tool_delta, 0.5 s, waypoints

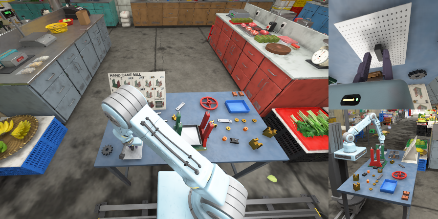R -209 742 329, 0 100 1, -100 0 -4, 28. Base. Head 0 49. Camera 779, 0 76 65, 100 0 0

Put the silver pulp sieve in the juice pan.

R500501508500500500500 B500500500
